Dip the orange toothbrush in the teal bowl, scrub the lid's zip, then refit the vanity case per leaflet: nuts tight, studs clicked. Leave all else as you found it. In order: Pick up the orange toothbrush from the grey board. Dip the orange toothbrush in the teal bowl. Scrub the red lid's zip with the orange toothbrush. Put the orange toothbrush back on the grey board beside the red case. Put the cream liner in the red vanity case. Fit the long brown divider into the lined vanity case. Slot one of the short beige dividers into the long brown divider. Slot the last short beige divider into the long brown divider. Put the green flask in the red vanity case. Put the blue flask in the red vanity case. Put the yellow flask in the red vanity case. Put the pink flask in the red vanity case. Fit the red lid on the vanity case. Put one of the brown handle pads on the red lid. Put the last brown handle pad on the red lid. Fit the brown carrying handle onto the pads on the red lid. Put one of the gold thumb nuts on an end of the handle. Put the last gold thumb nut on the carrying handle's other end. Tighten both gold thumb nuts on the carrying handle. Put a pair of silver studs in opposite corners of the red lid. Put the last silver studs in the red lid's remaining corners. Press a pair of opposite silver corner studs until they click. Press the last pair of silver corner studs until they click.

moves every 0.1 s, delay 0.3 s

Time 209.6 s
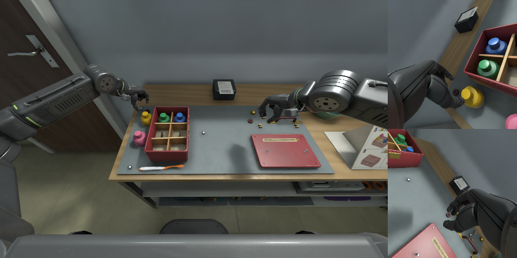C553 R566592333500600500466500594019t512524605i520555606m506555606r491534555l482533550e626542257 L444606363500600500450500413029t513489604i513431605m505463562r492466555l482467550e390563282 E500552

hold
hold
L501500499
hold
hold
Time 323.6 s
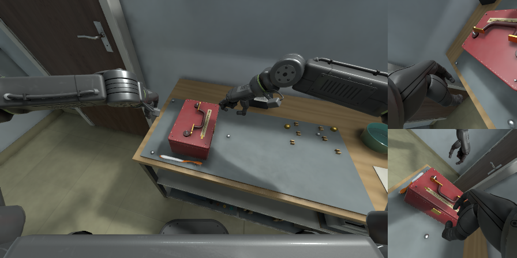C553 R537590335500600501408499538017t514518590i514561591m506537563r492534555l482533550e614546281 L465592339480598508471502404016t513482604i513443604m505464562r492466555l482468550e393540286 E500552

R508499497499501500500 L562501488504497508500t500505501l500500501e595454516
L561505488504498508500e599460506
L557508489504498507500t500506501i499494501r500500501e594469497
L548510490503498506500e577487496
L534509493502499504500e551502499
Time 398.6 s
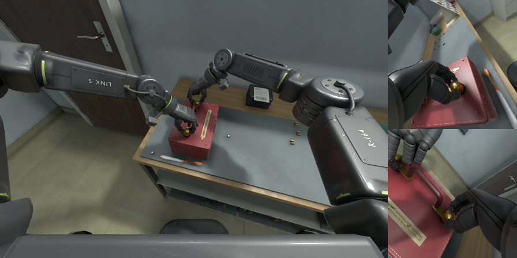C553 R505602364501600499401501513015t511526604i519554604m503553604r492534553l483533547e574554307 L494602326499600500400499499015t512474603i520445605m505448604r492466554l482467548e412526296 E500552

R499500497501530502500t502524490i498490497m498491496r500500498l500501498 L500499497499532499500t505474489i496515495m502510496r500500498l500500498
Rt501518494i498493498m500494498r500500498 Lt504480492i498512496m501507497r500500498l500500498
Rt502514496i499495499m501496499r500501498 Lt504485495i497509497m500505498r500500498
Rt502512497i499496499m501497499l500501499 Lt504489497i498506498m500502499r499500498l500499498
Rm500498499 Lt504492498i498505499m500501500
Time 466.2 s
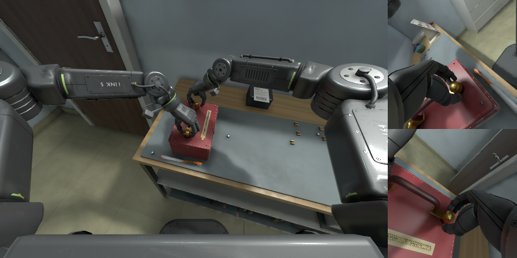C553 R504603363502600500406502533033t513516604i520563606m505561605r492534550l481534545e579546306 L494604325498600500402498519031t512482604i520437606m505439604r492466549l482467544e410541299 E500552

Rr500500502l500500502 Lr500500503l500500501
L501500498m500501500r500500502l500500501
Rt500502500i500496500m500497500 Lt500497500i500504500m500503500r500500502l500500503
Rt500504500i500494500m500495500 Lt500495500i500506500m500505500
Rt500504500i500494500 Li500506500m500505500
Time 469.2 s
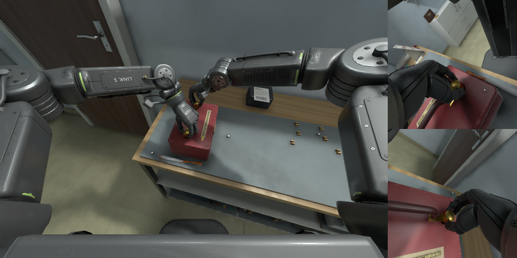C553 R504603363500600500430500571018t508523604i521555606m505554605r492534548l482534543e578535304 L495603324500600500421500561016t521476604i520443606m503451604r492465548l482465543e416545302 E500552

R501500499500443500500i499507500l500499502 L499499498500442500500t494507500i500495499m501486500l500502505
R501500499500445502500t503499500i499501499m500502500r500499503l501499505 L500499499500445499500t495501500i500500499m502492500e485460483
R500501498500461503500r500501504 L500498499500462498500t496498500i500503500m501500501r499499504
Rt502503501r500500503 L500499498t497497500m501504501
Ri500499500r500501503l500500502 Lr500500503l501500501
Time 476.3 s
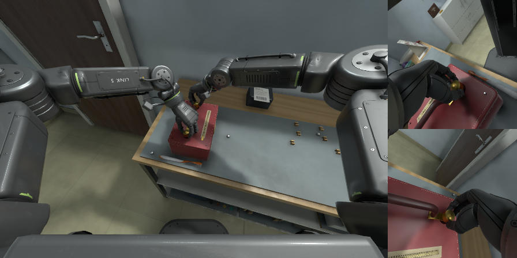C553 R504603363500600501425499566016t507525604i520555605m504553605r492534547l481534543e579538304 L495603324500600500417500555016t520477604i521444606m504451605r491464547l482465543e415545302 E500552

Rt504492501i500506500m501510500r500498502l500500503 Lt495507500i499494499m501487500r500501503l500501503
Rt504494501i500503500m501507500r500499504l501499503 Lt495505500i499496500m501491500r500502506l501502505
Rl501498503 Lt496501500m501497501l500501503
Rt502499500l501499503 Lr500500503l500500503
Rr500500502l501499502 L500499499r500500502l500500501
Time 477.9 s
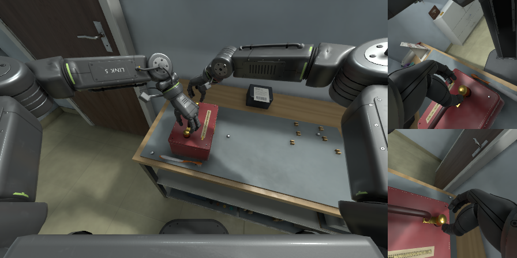C553 R504593363500600501425499566034t512516604i520562605m505563605r492534555l482532550e580534303 L495594324500600500417500556034t513484604i520437605m505437605r492466555l482466550e414540301 E500552

hold
R516502497500504500500t500501500i500499500e510497495 L493499498500495500500t500498500i500502500m500502500
R533506494500507500500e522495489 L486500497500490500500t500495499m500503499
R551509492500511500500t501513498i499494499m500495499r500500499 L477500496500484500500t501480495i499510498m500510497r500500498l501500498
R560510490499513500500t500502500i500498500m500499500r499500500 L473500495500481500500t500497500i500502500m500502500r500501500l501500500
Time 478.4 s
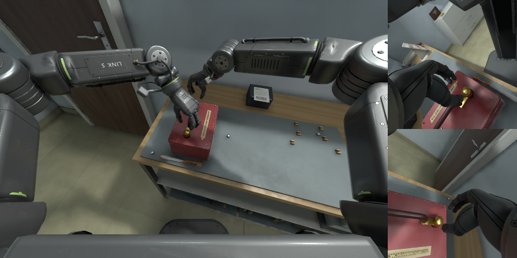C553 R504591363500600500425500566034t512516604i520562605m505563605r492534555l482532550e580533303 L495591324500600500417500556034t513484604i520437605m505437605r492466555l482467550e414539301 E500552

R565511489499515500500t500506499i500497500m500498500 L470500494500479500500t501485496i499508498m500508498r500500499l500500499
R567512489499515499500t502519494i499490498m500491498r500500499l500501499e541501472 L469500494500479500500t499509502i500497501m500497501r500500501l500500501
R567512489500515499500t500500501i500499500m500500501r500500501l500500501 L469500495500479500500
R567512489500515499500t500493502i500503501m500500501l500500501 L469501495500478500500
R567512489500516500500t499487503r500500501 L469505495500478500500m500498501
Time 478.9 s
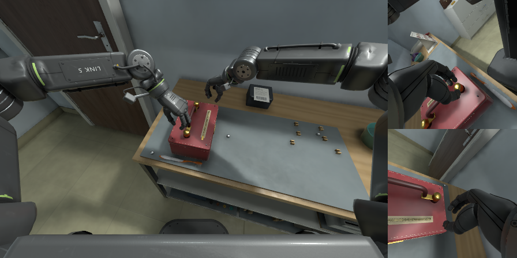C553 R523594360499600500436499577025t513522604i520559605m505561604r491534555l482532550e595532295 L486591323500600500407500536017t513473603i520443605m505443604r492466555l482467550e403538294 E500552

R567512490499516500500 L469511494500478500500
R568513490499515500500 L469523494500479500500
R568513489499515499500t500499500 L469534494499479500500
R568513489500515499500 L470545494499480500500e483514478
R567512490500515499500 L472551495500480500500
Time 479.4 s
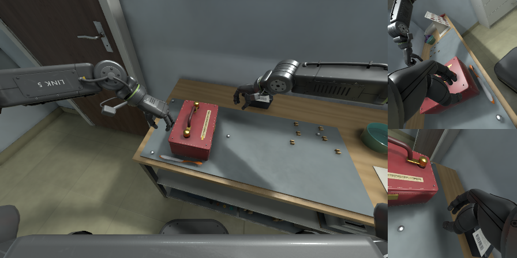C553 R552599356500600501455499589026t513521604i519559606m505559605r491534556l482533550e611535282 L472593321500600501400500505027t512480604i520441605m505441605r492466555l482467550e390538282 E500552

R567512490500515499500 L475549495500483500500
R567512490500515499500e517521469 L479541495500486500500
R567512489500515499500e514517470 L486526497500491500500
R568512489500516499500
R567512489500516500500 L498504499
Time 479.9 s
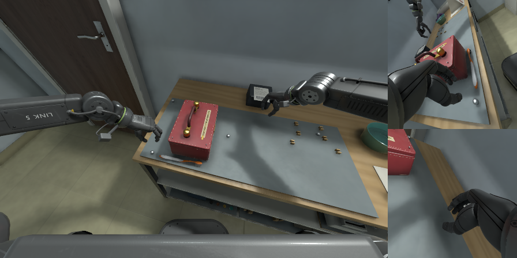C553 R581605353500600500476500597027t513520604i519559606m505559605r491534556l482533550e622542266 L460610320500600500403500475027t512481604i520441605m505441605r492466555l482467550e382544272 E500552

R567512490500515500500
R567512490500515500500
R567512490500515499500
R567511489500516499500
R566511489500515499500
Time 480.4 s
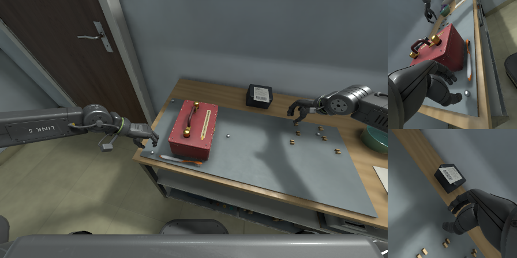C553 R609610349500600500498500600027t513520604i519559606m505559605r491534556l482533550e627549254 L457618319501600499405500468027t512481604i520441605m505441605r492466555l482467550e381546270 E500552

R560510490500514499500
R550508492500511499500
R532505495500507499500
R515502498500504499500
hold
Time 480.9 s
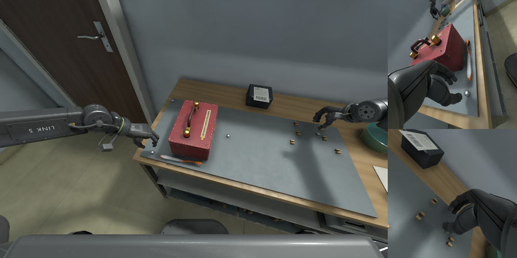C553 R637616344499600500520500598027t513520604i519559606m505559605r491534556l482533550e629551250 L457617319500600500405500468027t512481604i520441605m505441605r492466555l482467550e381546270 E500552

hold
hold
hold
hold
hold
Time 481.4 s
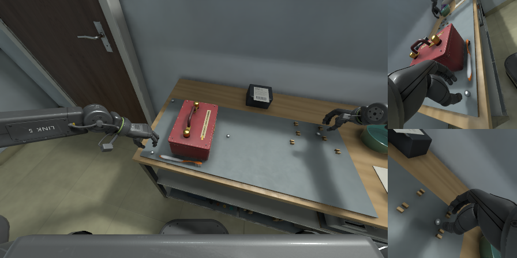C553 R646617344500600500526500596027t513520604i519559606m505559605r491534556l482533550e629552250 L457618319500600499405500468027t512481604i520441605m505441605r492466555l482467550e381546270 E500552

R498499500 L499499500
hold
hold
L499500499
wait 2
R500511498 L499512499501500501500
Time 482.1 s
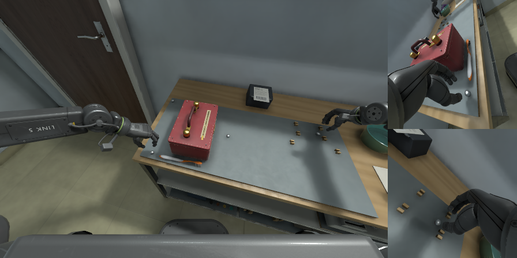C553 R645617344500600500526500596027t513520604i519559606m505559605r491534556l482533550e628552250 L456617319500600500405500468027t512481604i520441605m505441605r492466555l482467550e381546270 E500552

R501522498 L499523499
R501529498 L499529499
R501527499 L499527499
R500523499 L499524499
R499519499e497503506 L499520499e502513504
R499513499e498502507 L499513499e502512501
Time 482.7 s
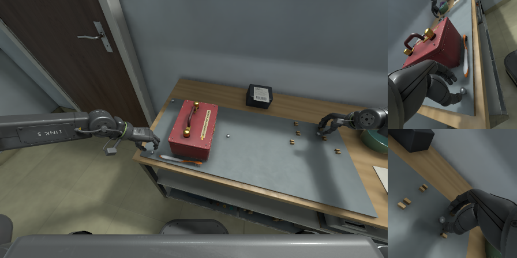C553 R646624344500600499526500596027t513520604i519559606m505559605r491534556l482533550e628553252 L456625319500600500405500468027t512481604i520441605m505441605r492466555l482467550e381548272 E500552

L499506499
hold
Rt500503500i500496500m500497500 Lt500498500i500503500m500503500
Rt500505500i500494500m500495500 L500500499t500495500i500505500m500505500
Rt500505500i500493499 Lt500496500m500505500
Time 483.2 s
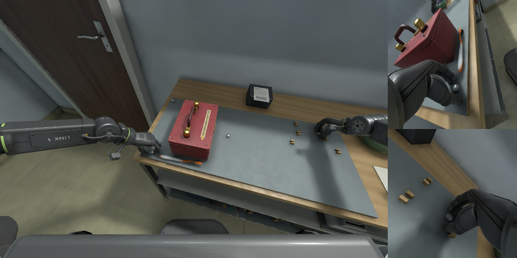C553 R646631344500600500526500596027t513520604i519559606m505559605r491534556l482533550e627554255 L456631319499600500405500468027t512481604i520441605m505441605r492466555l482467550e382552273 E500552

R500500499t500504500i500493499m500495500 Lt500496500i500505500m500505500
Rt500504500i500494500m500495500 Lt500497500i500505500m500505500
Rt500504500m500495500 Lt500497500i500506500m500505500
Rt500505500i500495500m500495500 Lt500497500i500506500m500505500
Rt500501500i500498500m500495500 Lt500496501i500506500m500505500
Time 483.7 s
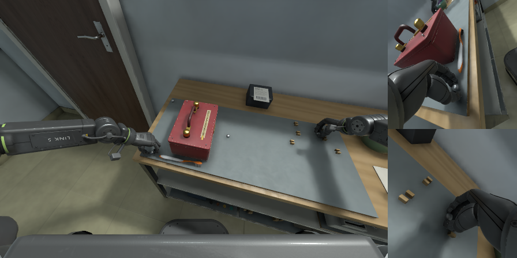C553 R646631344500600500526500596015t513525605i520551605m505553605r491534556l482533550e627554255 L456631319500600500405500468017t512476604i520446606m505447605r492466555l482467550e382552273 E500552

Rt500504499i500497499m500499499 Lt500501500i500507499m500506499
Rt500508497i499496498m500498498r500500498l500500499 Lt500497499i500503499m500502499
Rt501511497i499495498m500497498l501500498 Lt501492497i499504498m500502498r500500498l500500498
Rr500500497 Lt501489496l501500498
R499499499l501500498 Lt501489497i499505498m500503498r500500497
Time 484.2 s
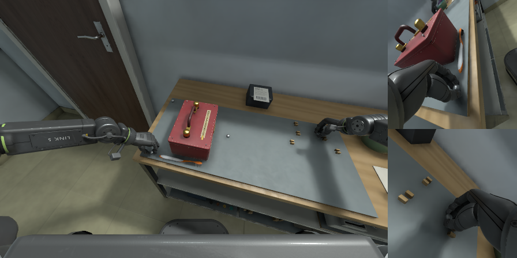C553 R646631344500600500526500596010t513526605i520549606m505549605r491534556l482533550e627554255 L456631320500600500405500468010t512475605i520452606m505453606r492466555l482467550e382552273 E500552

Rr500500498l501500498 Lt501491498m500504499l501500498
Lr500500498
Rm500496498r500500498l500500498 Lr500500498l500500498
hold
Lm499504498r500500498l500500498
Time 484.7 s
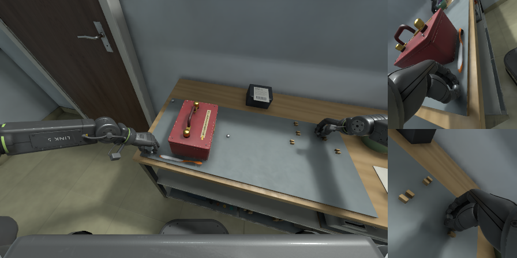C553 R646631344500600500526500596009t513527605i520548605m505550605r492534552l483533547e627554255 L456631319500600500405500468008t512473604i521451606m506452605r492466553l483467548e382552273 E500552

Rr500500498l500501498
R499496499 L499497499t502491498r500500498l500499498
R499489499 L499491499
R495479500501499500500 L500482499
R488470501501497500500r500501499l500501499 L502473499
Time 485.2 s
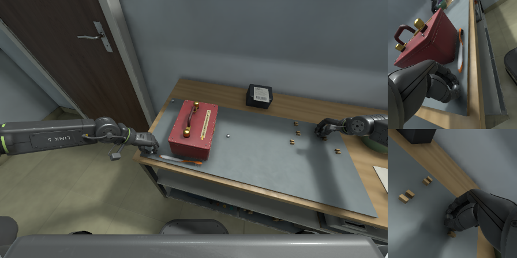C553 R646631344500600500526500596009t513527605i520548605m505549605r492534550l482533545e627554255 L456631319500600500405500468008t512473604i521451606m505453605r492466550l482467545e382552273 E500552

R474464503500494500500 L505463499500502500500r500499499l500499499
R459461506500491500500 L510453500500506500500t501494498i499504499m500502499
R448460508500489500500 L515446500500508500500r500498500l500499500
R443460509500488500500r500501499 L518442500500510500500t501493498i498505499e507479508
R440461510500487500500 L522447501500512500500t501492498i498506498m500503499e511478514
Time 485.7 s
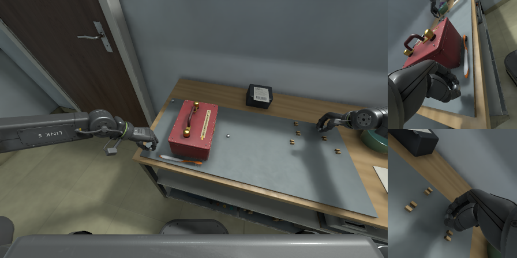C553 R641621344500600500522500597009t513527605i520548605m505549605r492534548l482534543e628553252 L457621319499600500405500469008t513473605i521451606m505453605r492466548l482466544e381550271 E500552

R439461510500487501500 L528458501500516500500t501491498
R438465510499487501500 L534474502499518500500r499500499
R436470510499486501500e494487519 L537490502499520500500t501491497
R433477511500485500500e492486525 L537501502500519499500l500500499
R431485511500485500500e489486530 L532507502500517499500
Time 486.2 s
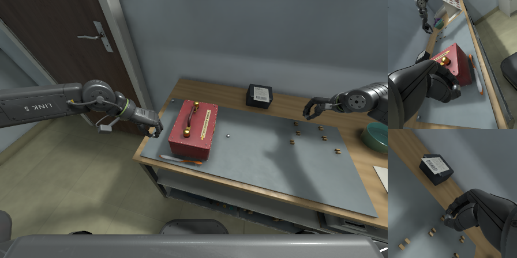C553 R617605349501600500505499600009t513527605i520548605m505549605r492535548l482535543e628550251 L466600320499600501401499486008t513473605i520451606m505453605r492464549l482465544e384542275 E500552

R429492510500485500500e487487532 L523507501501513499500
R428497510500485501500 L513505500
R429498510500485501500
R429499510500485501500
R429499511500485500500
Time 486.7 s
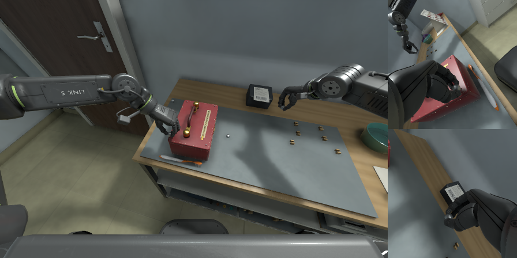C553 R588598353501600500484500599009t513527605i520548605m505549605r492535548l482535543e625545261 L480601321499600500401499511008t513473604i520451606m505453605r491465548l482465543e395541288 E500552

R429500511500485500500e471491541
R429499511500485500500
R430499511500485501500
R430499510500485501500
R430499511501485501500e458497538
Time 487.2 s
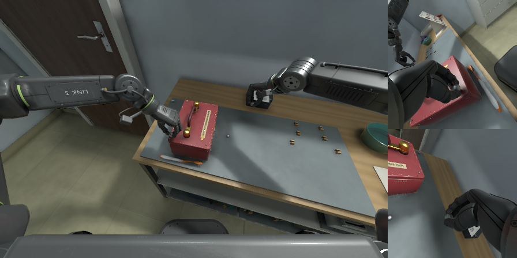C553 R559597358501600500463501593009t513527605i520548605m505549605r492535548l482535543e616541278 L481601321500600501401499512008t513473604i520451606m505453605r491465548l482465543e396541289 E500552

R437503509501486501500
R450509507501489500500
R468511504501493500500
R484508502
hold
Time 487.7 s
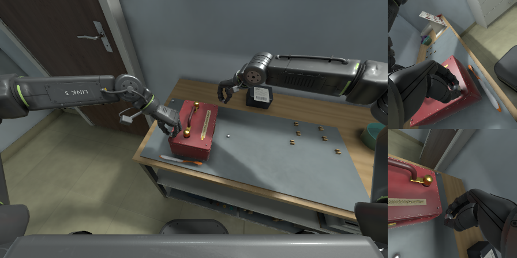C553 R530598363501600499444501583009t513527605i520548605m505549605r492535548l482535543e600539294 L481601321500600501401500512008t513473604i520451606m505453605r491465548l482465543e396541289 E500552

hold
hold
hold
hold
hold
R501500499
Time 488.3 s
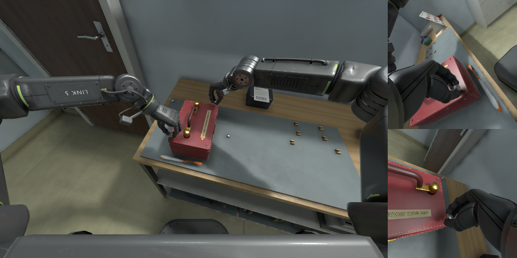C553 R524601364501600500440500580009t513527605i520548605m505549605r492535548l482535543e594541298 L481601321500600501401500512008t513473604i520451606m505453605r491465548l482465543e396541289 E500552

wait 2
R501504498 L500504499
R501508498 L500508499500500499500
R501510498500500499500 L500510499
R501509499 L500509499
R500508499 L500508499
R500506499 L500507499
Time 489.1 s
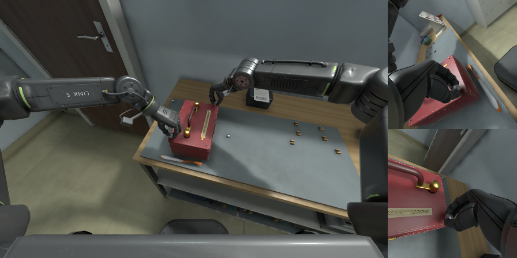C553 R524603364501600500440500580009t513527605i520548605m505549605r492535548l482535543e594542298 L481603321500600501401500512008t513473604i520451606m505453605r491465548l482465543e396542289 E500552

R500504499
hold
L500501499
hold
hold
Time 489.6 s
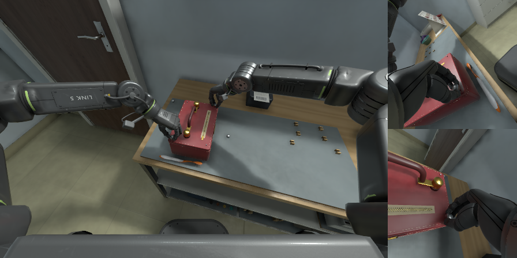C553 R524606364501600500440501580009t513528605i520549606m505550605r492535548l482535543e594543298 L481606321501600501401501512008t513473604i520451606m505453605r491465548l482465543e396544289 E500552

Rt501504499i500497499m500498499 Lt500496499i500503499m500502499
Rt499500500i500499500m500499500 Lt501500500i500500501m500501500
Rt500499500i500501500m500501500 Lt500501500i500499500m500499500
Rt500499500i499502500m500502500 Lt500502500i499498500m500498500
Rt500498500i500503500m500503500 Lt500502500i500497499m500497500
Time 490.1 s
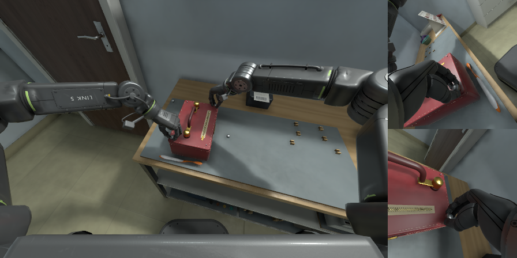C553 R524606364502600500440501580009t513527605i520549606m505550605r492535548l482535543e594543298 L481606321501600501401501512008t512473604i520451606m505453605r491465548l482465543e396544289 E500552

Rt500497500i500503500m500503500 Lt500503500i500497500m500497500
Rt500495500i500507500m500505500r500499502l500500501 L500499499t500504500i500492499m500491499r500500501l500500501
Rt500497500r500499505l501498503 Lt500502500i500492499m500493499r501503503l501502504
Ri500506499l500499505 Lm500495500r500501505l500501503
Rl500499503 Li500499500
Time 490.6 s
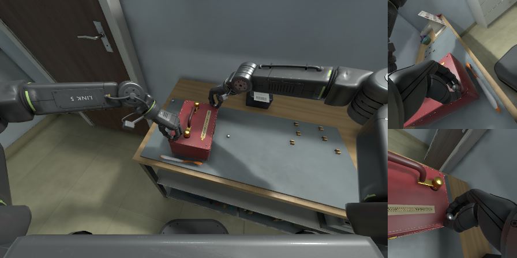C553 R525606364502600500440501580016t513524605i520552606m505553605r492535548l482535543e594543298 L481606321501600501401501512015t512476604i520448606m505449606r491465548l482465543e396544289 E500552

Rr500500502 Li500502500r500500503l500500501
Ri500499500r500500502l500500501 Lr500500502l500500501
Lr500500502
Rr500500502l500500501 Lr500500502l500500501
R500498499l500500501 L500498499l501500501
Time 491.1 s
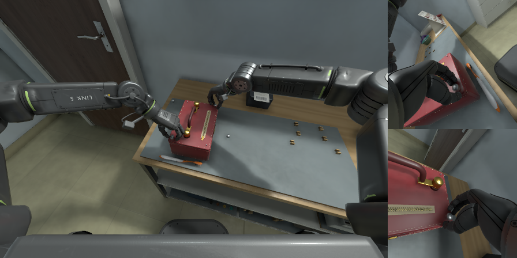C553 R525606364502600500440501580023t513522605i520559605m505557605r492534553l482533547e594543298 L481606321501600501401501512022t512478604i520442605m505443605r491466553l482467547e396544289 E500552

R500495499 L500495499l501500501
R500488499l501500502 L500488499l500500501
R500478499 L500478499i500500501l500500501
R500469499 L500470499l500500501
R500464499e500484497 L501465499
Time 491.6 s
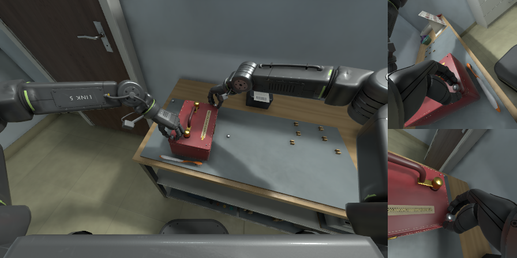C553 R525605364502600500440501580022t513522605i520557605m505557605r492534555l482533549e594543298 L481605321501600501401501512022t512478604i520443605m505443605r492466555l482467548e396544289 E500552

R500470498e500486497 L501470499
R500481499 L500481499l500500501
L500492499
hold
hold
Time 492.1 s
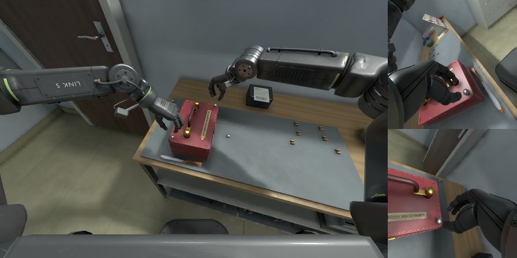C553 R525593364502600500440501580022t513522605i520557605m505557605r492534555l482533550e594538297 L481593321501600501401501512022t512478604i520443606m505443605r492466555l482467549e396539288 E500552

hold
R501499498
hold
hold
hold
L501500498
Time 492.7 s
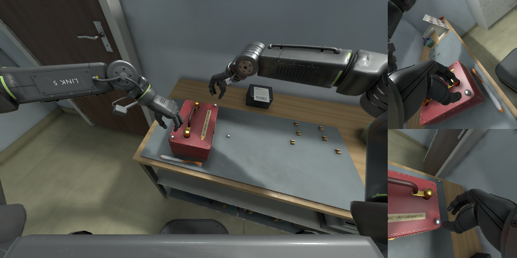C553 R525592364502600500440501580022t513522605i520557605m505557605r492534555l482533550e594537297 L481592321501600501401501512022t512478604i520443606m505443605r492466555l482467550e396538288 E500552

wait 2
L500499499
hold
R500500498500499500500t500498499i500502500m500503500 L499500501t500503501i500498500m500498500
R499502492500496500500 L492504510500495500500
R499504485500492501500t500498500 L484509521500490500500t500502500
R498506477500487501500 L475514533500484500500
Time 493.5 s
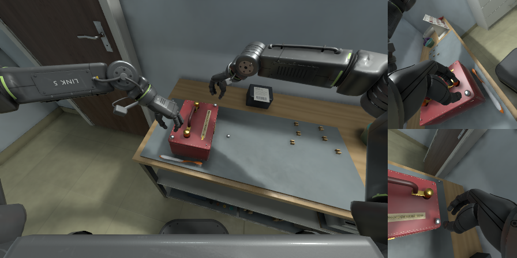C553 R525592364502600500440501580022t513522605i520557605m505557605r492534555l482533550e595537297 L481592321501600501401501512022t512478604i520443606m505443605r492466555l482467550e396538288 E500552

R498507472500484501500 L470517540500480500500
R497508469500482501500 L466519544500477500500
R498509468500482501500 L465520545500477500500
R498509471500484501500e509506494 L465520546500477501500
R499507477499487501500 L465520546501477501500
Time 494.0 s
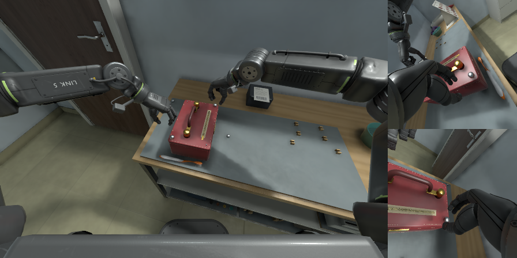C553 R524594357501600501428500570027t513519605i520559605m505559605r492534555l482533550e598539295 L473597333501600500400501493026t512480604i520441606m505441605r492466555l482467550e394541286 E500552

R499504485499491500500 L465519546501477501500
L465520546501476501500
L465519546501476501500
L466520546501477500500
L466519546501477500500
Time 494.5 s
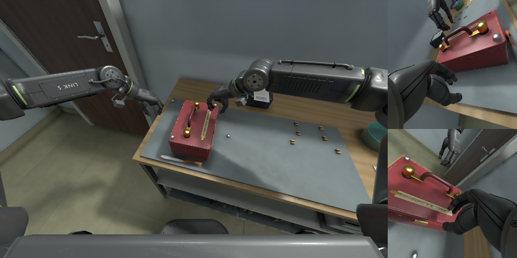C553 R523597347500600500416500554027t513519605i520559605m505559605r492534555l482533550e603542292 L458606353500600500408500461026t512480604i520441606m505441605r492466555l482467550e393545286 E500552

L467519545501477500500
L469517541501479501500
L474514534501482501500
L484509522
L492504510501494501500
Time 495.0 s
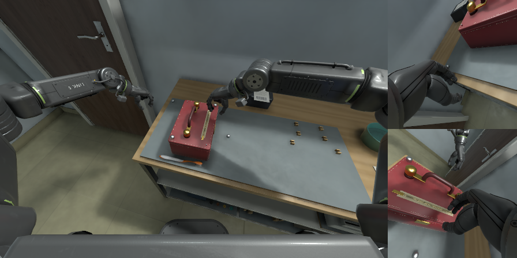C553 R523598347500600500416500554027t513519605i520559605m505559605r492534555l482533550e603542292 L443614372501600499426500433026t512480604i520441606m505441605r492466555l482467550e398549291 E500552

L498500503
hold
hold
hold
hold
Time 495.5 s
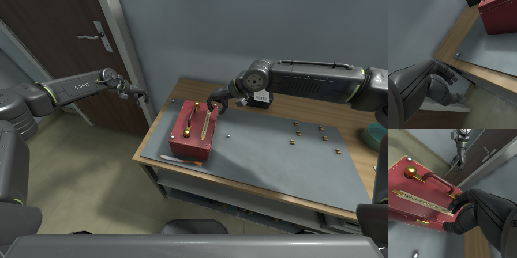C553 R523598347500600500416500554027t513519605i520559605m505559605r492534555l482533550e603542292 L438618380500600499436500423026t512480604i520441606m505441605r492466555l482467550e402552294 E500552

B500501499
B501505491
B503513476
B505523459
B507531445
B508535436
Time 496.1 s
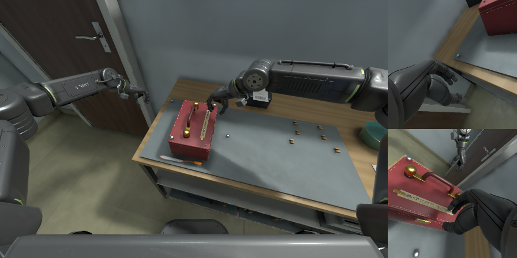C553 R523598347500600500416500554027t513519605i520559605m505559605r492534555l482533550e602542293 L437617380500600500436500423026t512480604i520441606m505441605r492466555l482467550e402552294 E500552

B509537433
B508536435
B507532441
B506526453
B504518468
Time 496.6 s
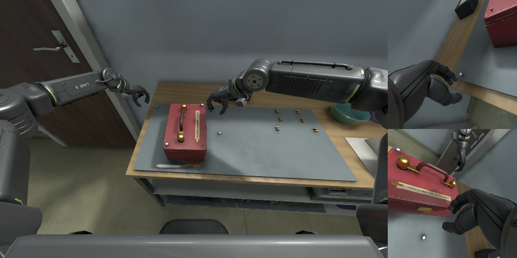C553 R523598347500600500416500554027t513519605i520559605m505559605r492534555l482533550e603542294 L438618380500600500436500423026t512480604i520441606m505441605r492466555l482467550e403552292 E500552

B502508485
hold
hold
hold
hold
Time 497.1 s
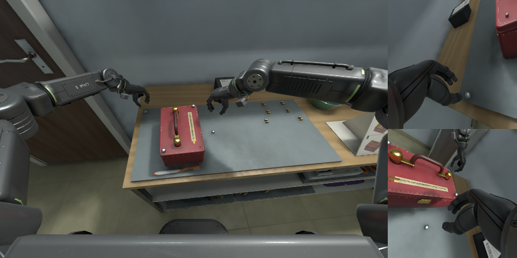C553 R524598347500600500416500554027t513519605i520559605m505559605r492534555l482533550e604542291 L438618380500600500436500423026t512480604i520441606m505441605r492466555l482467550e403552294 E500552

hold
hold
hold
R500510499 L498499496500499500500
R499522499 L495499494
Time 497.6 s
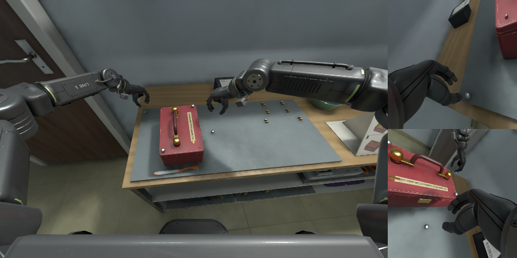C553 R523598347500600500416500554027t513519605i520559605m505559605r492534555l482533550e603542292 L438618380500600500436500423026t512480604i520441606m505441605r492466555l482467550e402552294 E500552

R498537499 L495499494500498500500
R498544498
R499543498500499500500 L499499497
R499536499e495516505
R500523499e495510504
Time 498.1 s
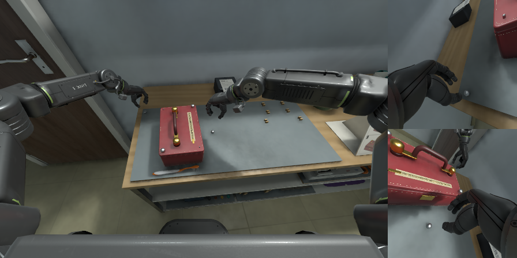C553 R523606347500600500416500554027t513519605i520559605m505559605r492534555l482533550e602544293 L436618379500600500437500422026t512480604i520441606m505441605r492466555l482467550e401552294 E500552

Re496503503
hold
hold
hold
hold
